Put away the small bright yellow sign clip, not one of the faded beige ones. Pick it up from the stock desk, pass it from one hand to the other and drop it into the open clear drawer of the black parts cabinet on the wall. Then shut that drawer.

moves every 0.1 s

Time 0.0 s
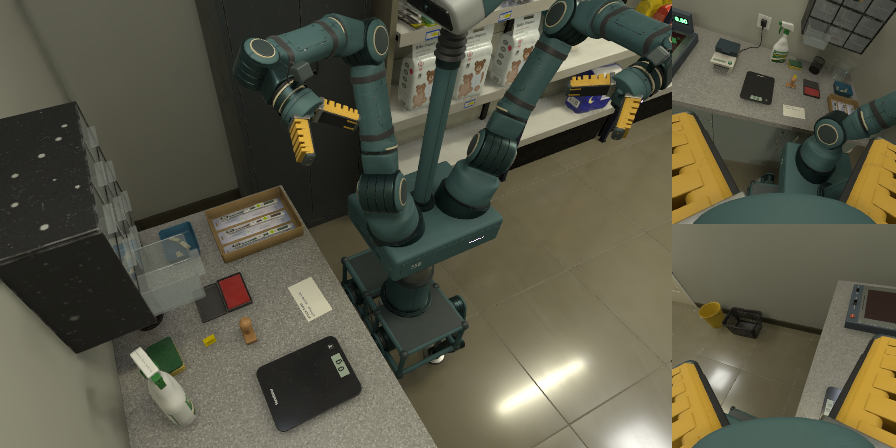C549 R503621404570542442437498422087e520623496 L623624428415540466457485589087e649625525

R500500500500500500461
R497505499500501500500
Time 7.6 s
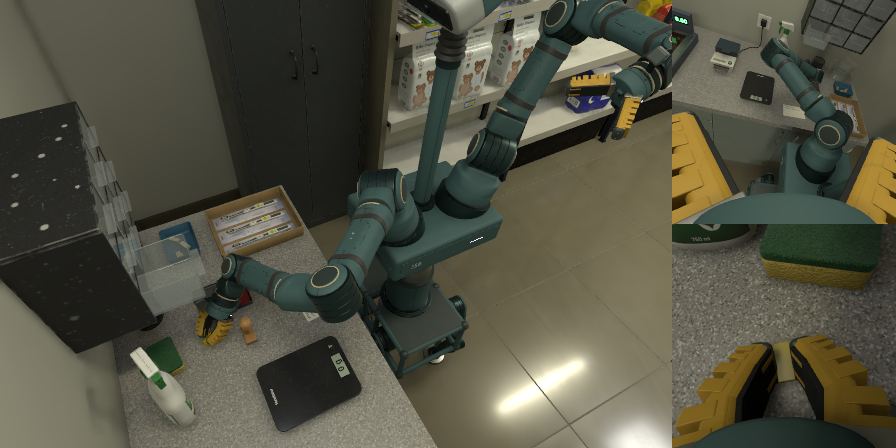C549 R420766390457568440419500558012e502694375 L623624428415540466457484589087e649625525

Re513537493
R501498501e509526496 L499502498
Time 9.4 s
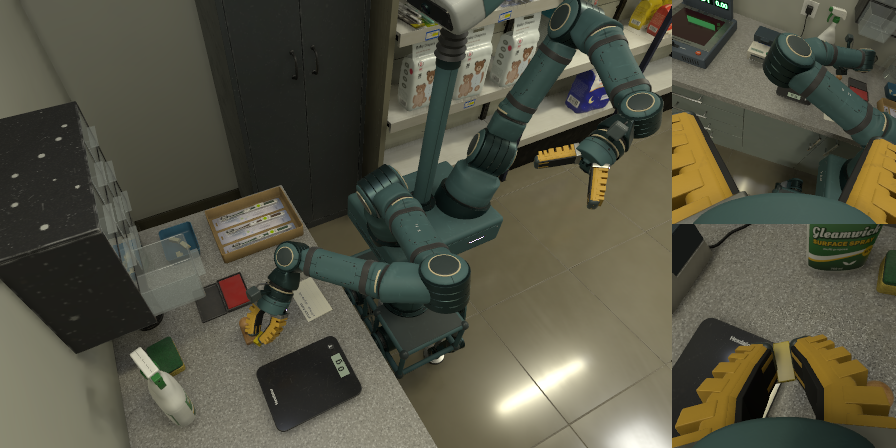C549 R461735372459567438417500555012e556684374 L611650405426548452442491581087e646621513

R537500464500498500500e551502517 L489518486499496498500
R538501466e547501520 L490517486500496497500
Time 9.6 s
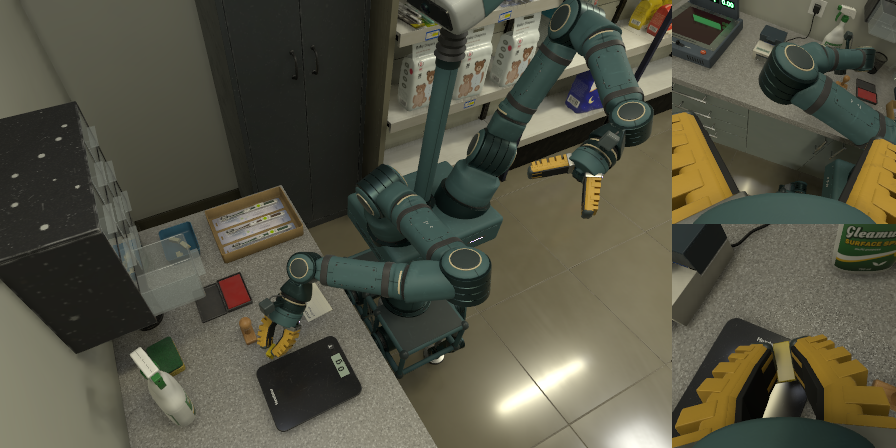C549 R469735365460567438416500554012e567684378 L609654402428548450440493580087e646620511

R539502468499498500500e545503521 L490517487500496497500
R542502470e543501525 L490517487500496498500
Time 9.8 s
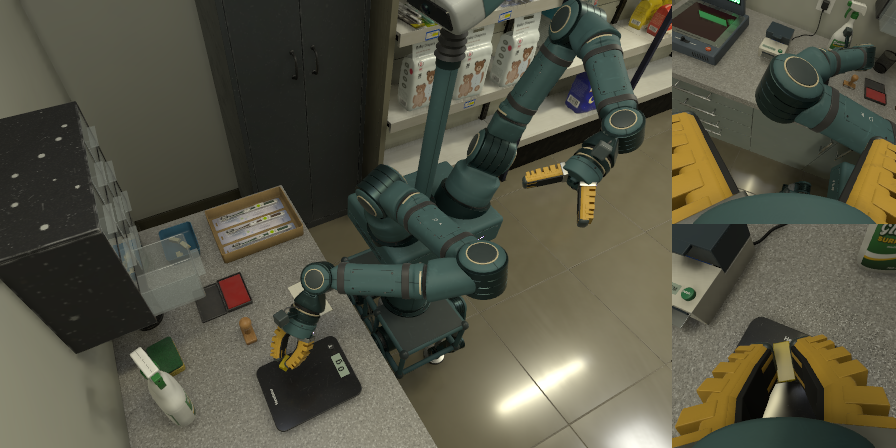C549 R477735358460567437415500553012e577685382 L607658399431550448437494578087e645620509

R544503472500498500500e543501527 L489518487500496498500
R544504474e540502528 L489517487500496498500
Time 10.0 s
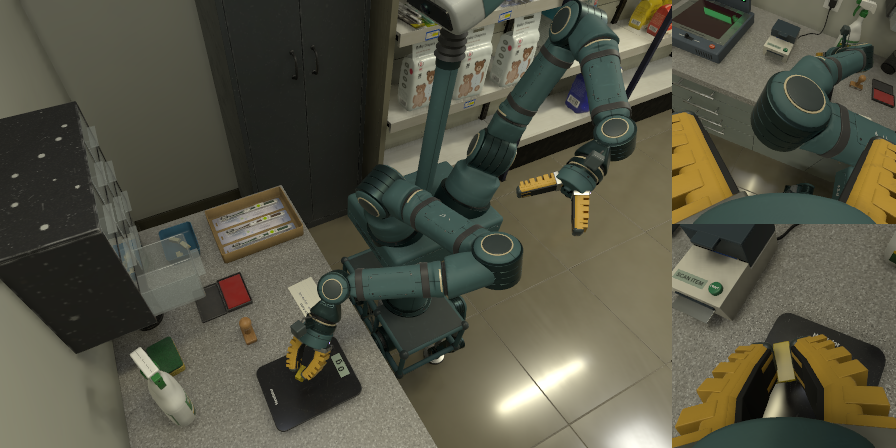C549 R484735354461567437415500553012e585685387 L605660397432551447436494577087e644619506

R545505475500498500500e535504528 L488517486500496497500
R544508477e532504528 L489517487500496497500
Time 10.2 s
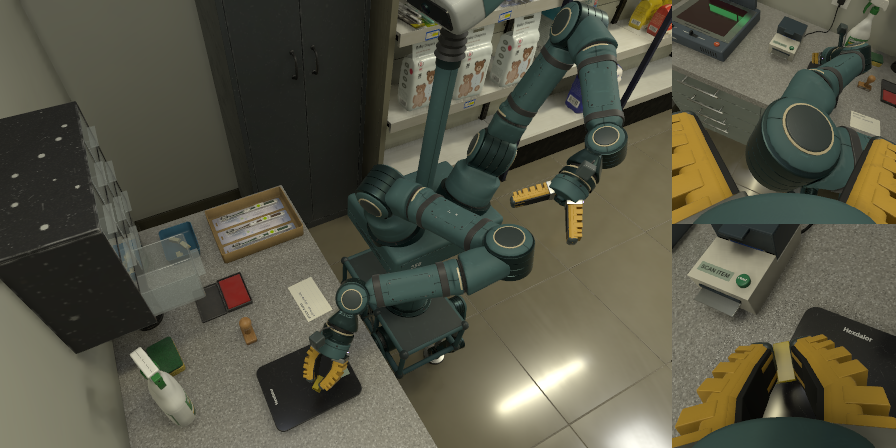C549 R496737347462567436414500551012e593686393 L602665394435552445433496574087e643619503

R544511478500498500500e529506527 L489517488500497498500
R544517478e524511524 L489517488500497498500
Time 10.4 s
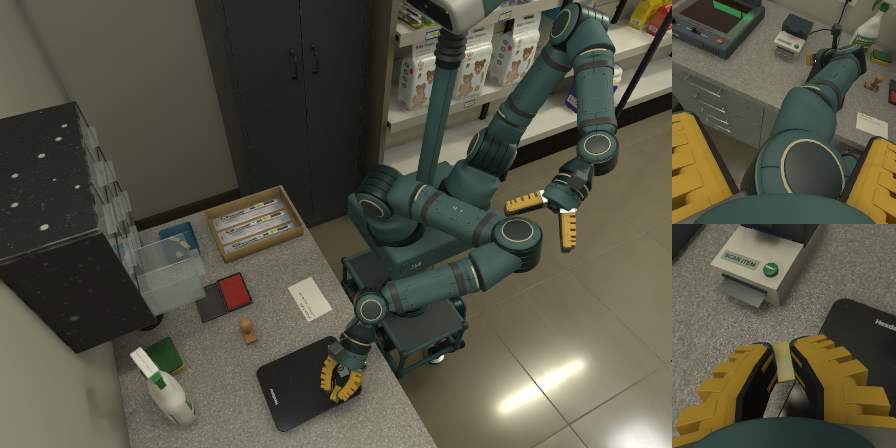C549 R505740342463567436413500550012e600687399 L600669391437553443432497573087e642618500

R540523479500499500500e521519520 L489517487500496498500
R535530482e519527517 L487517487500497498500
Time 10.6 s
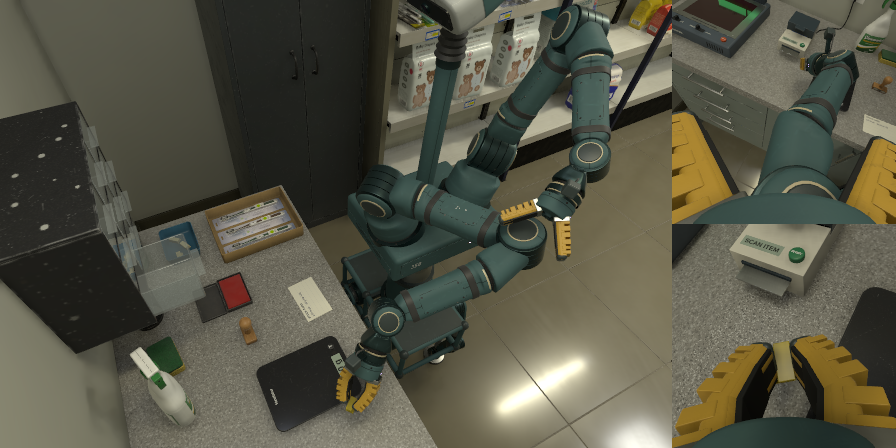C549 R513745338463567436413500550012e604690403 L597672388440554442429498571087e641618496

R532537484500499500500e513530512 L487518487500497498500
R524538488e508525507 L489516488
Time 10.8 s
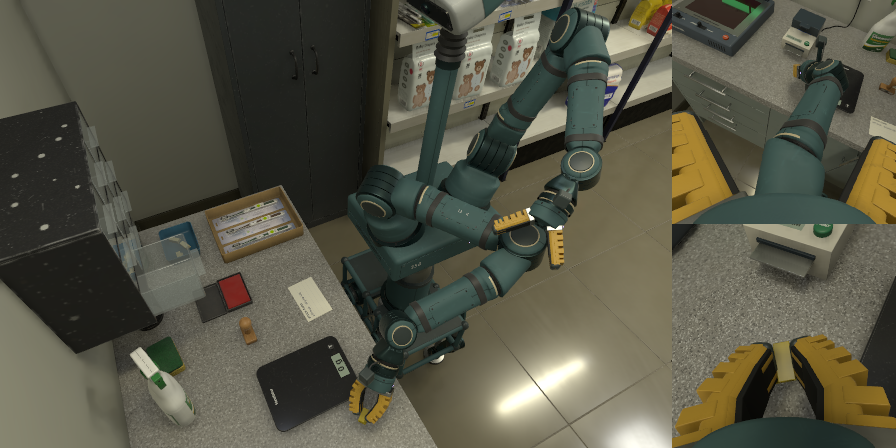C549 R519753335463567435413500549012e607697406 L595676386441555441428499570087e639618493

R516535491e503518502 L489514490500498499500
R509528495e501515500 L491511492500498499500
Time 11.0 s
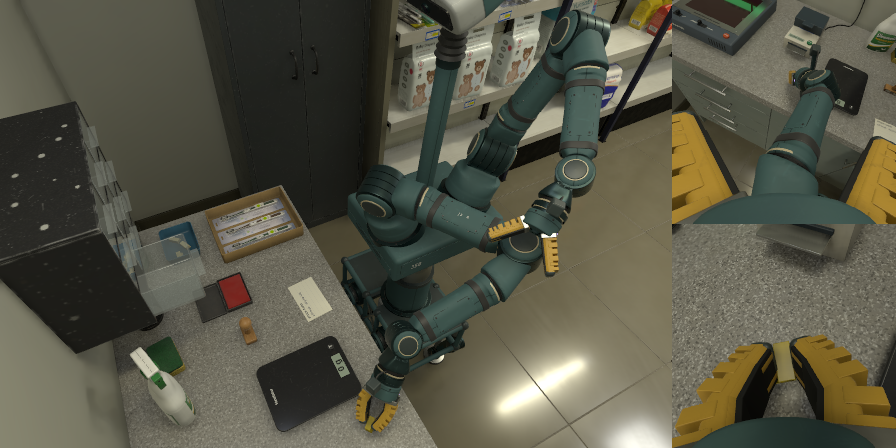C549 R522760333463567435413500549012e608701407 L592679384443556440427499569087e638618489

R506521497e502514501 L493509494500498499500
R503513499e499511499 L495507495
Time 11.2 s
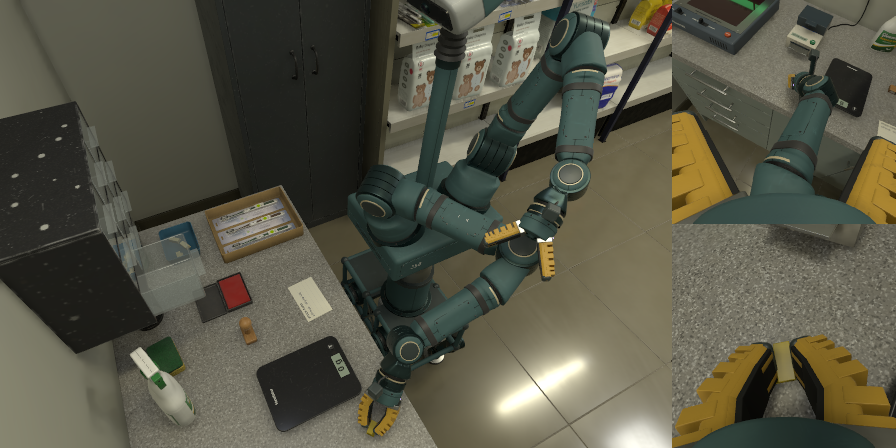C549 R523763333463567435413500549012e609704407 L591680382443556439427500568087e637618487

R502509499e500507499 L496506496
R501505499e500504500
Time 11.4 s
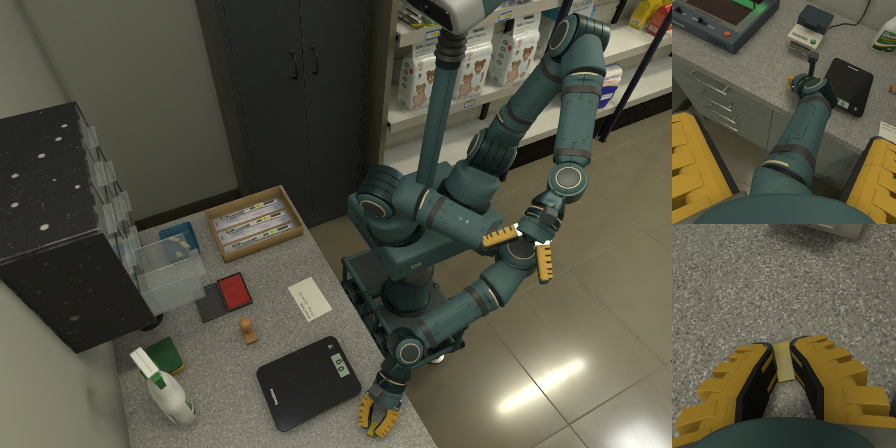C549 R523765332463567435413500549012e609705407 L590681382444556439427500568087e637618486

Re500502500 L499501499
hold
hold
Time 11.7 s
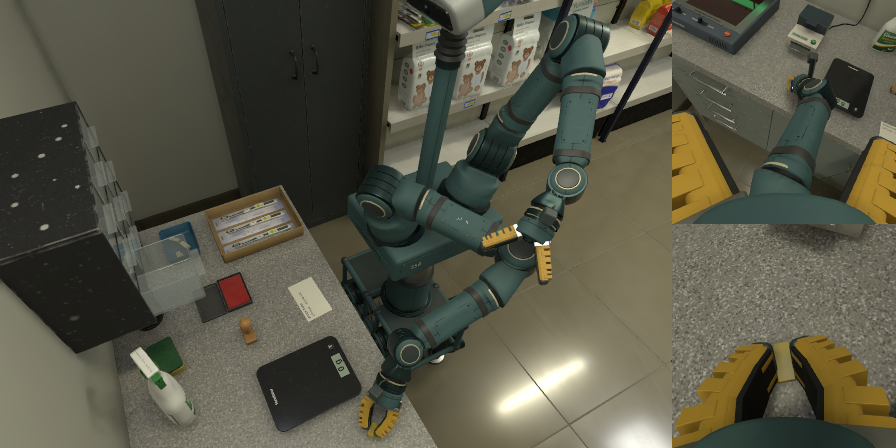C549 R523766332463567435413500549012e609706407 L590682381444556439426500568087e637618485

R500500500500500500524
hold
hold
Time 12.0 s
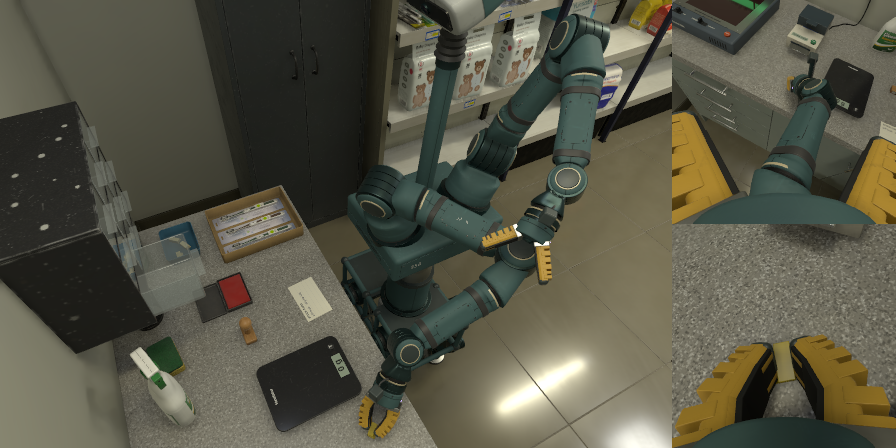C549 R523766332463567435413500549012e609706407 L590682381444556439426500568087e637618485

hold
hold
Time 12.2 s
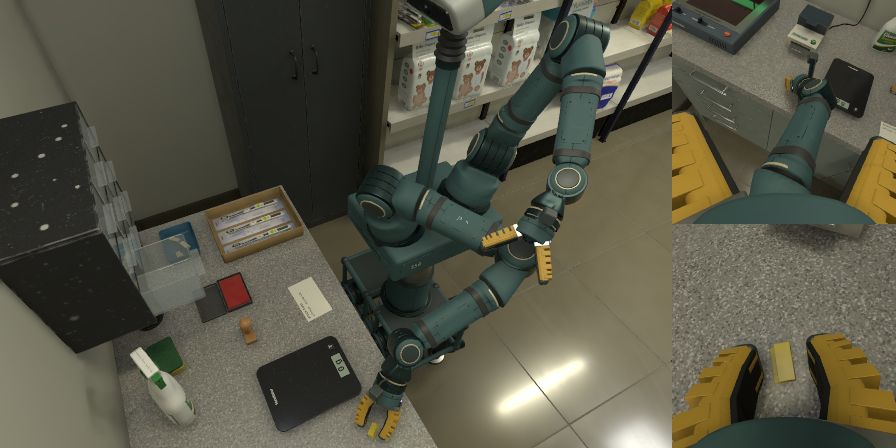C549 R523766332463567435413500549036e609706407 L590682381444556439426500568087e637618485

hold
hold
hold
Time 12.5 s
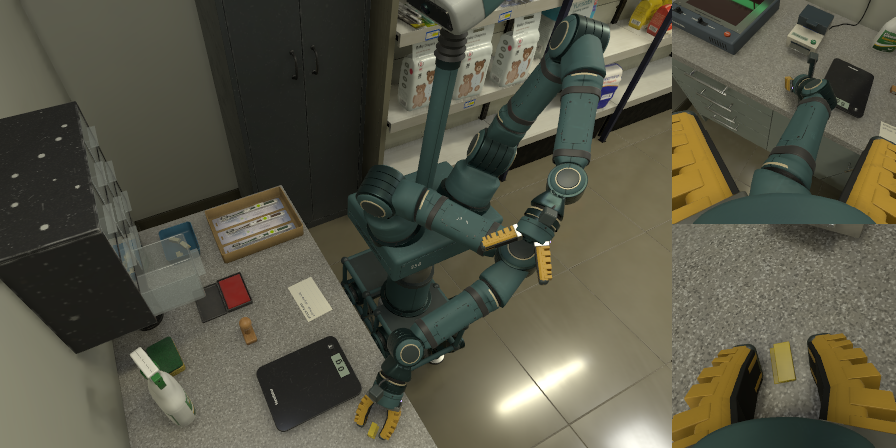C549 R523766332463567435413500549036e609706407 L590682381444556439426500568087e637618485

R499490500 L502499497500499500460
R497479500500499500500 L505497492500498499460
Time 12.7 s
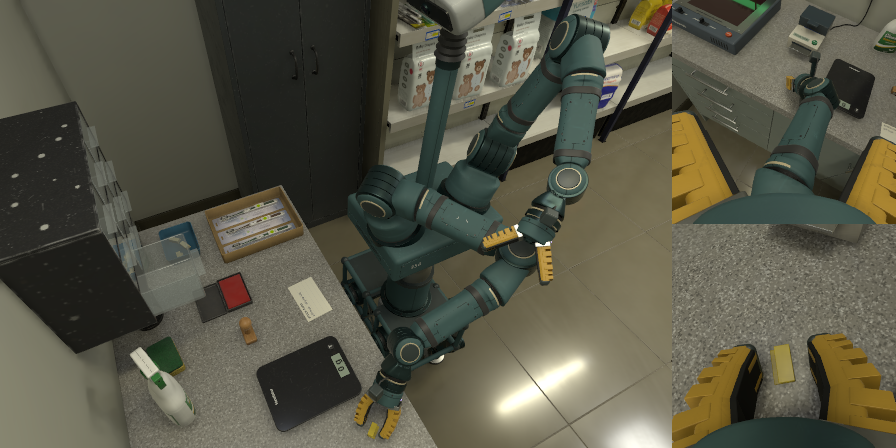C549 R523764332463567435413500549036e609705407 L591681381444556439426500567087e637618485

R495473500500496500500e497483497 L510495486500498499460
R493473499500492500500e496490495 L513494481
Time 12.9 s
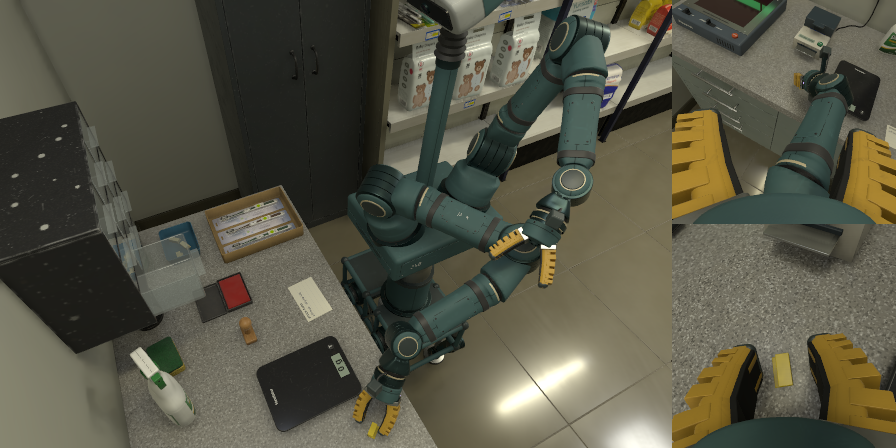C549 R522759332465567434412500547036e608701407 L592680378445556438425500566073e636618484

R491475498500487500500e491496489 L517493475500499500464
R490477498499483500500e487499484 L519493471501498500500
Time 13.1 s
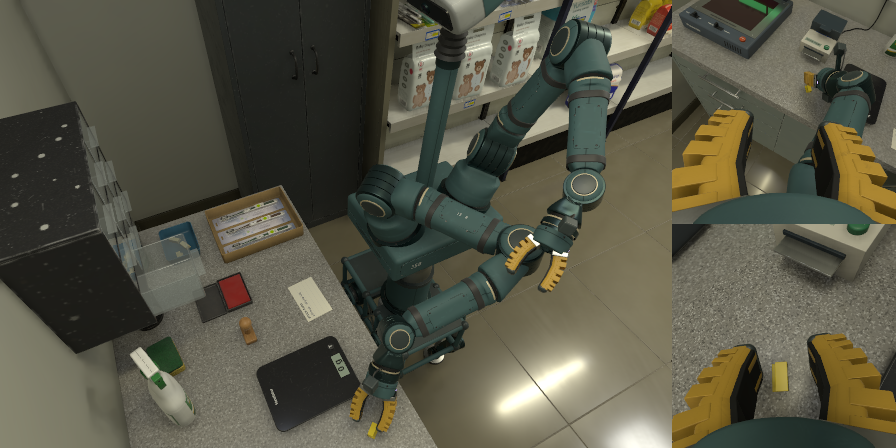C549 R520752332473567431407500536036e607699405 L597679372446557438425500566040e636618480

R489480499499481500500e485499481 L519492469501498500500
R490482499499481500500e481498479 L518492468500498500500
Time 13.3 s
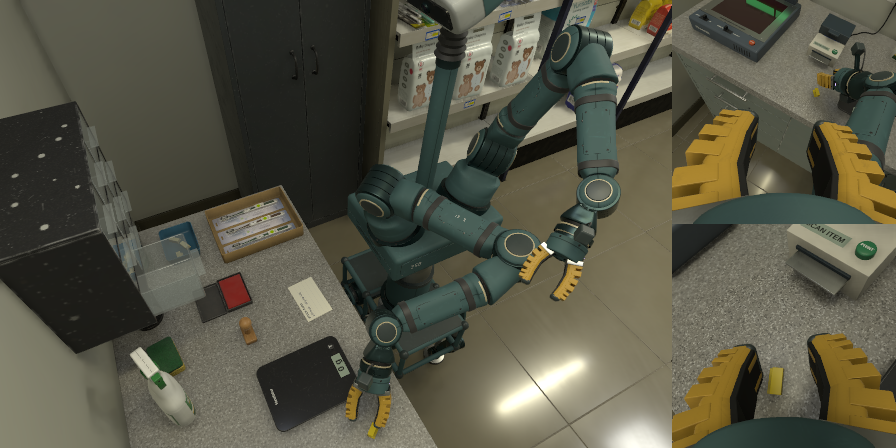C549 R518748332483566427403500523036e604699401 L601677365447557438424500565039e635619476

R489484499499481500500e478495477 L517494468500497499500
R489485498499481500500e476495476 L514495470
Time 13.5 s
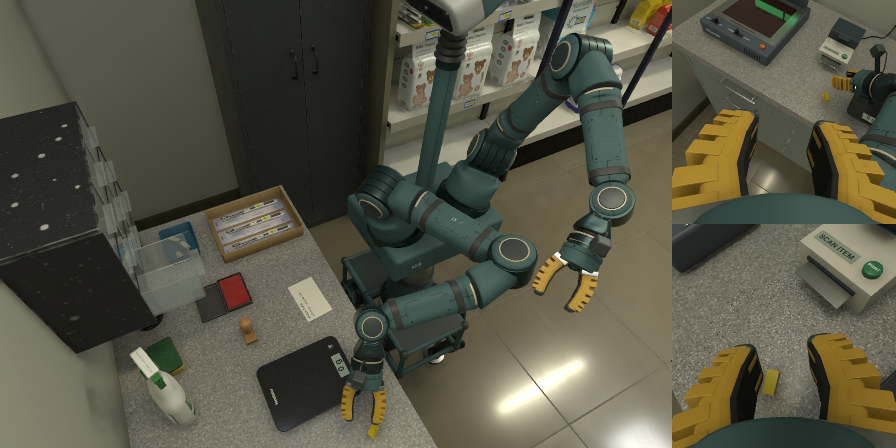C549 R516745332490566425401500513036e599698397 L604676360448558437423500563039e633621471

R488485498499481499500e473493475 L510496473500498499500
R488487499499481499500e470495475 L507499476500497500500
